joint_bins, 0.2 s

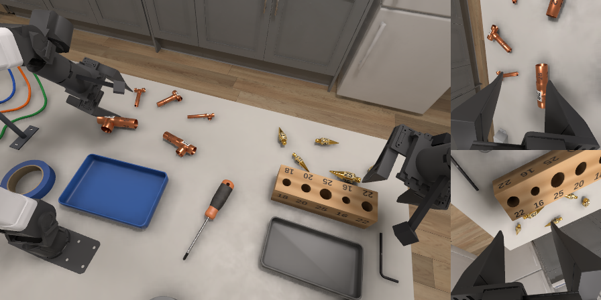R joints -14 -3 107 58 75 -2, 352 -329 128, 35 18 -92, 13 96 24, 75. L joints -13 -3 117 42 76 70, 402 295 109, 44 -15 -88, -88 14 -46, 69. Camera 58 -100 579, 52 17 -84, 33 -95 0

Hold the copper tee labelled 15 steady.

128 128 128 128 128 128 255 134 145 110 127 126 87 235
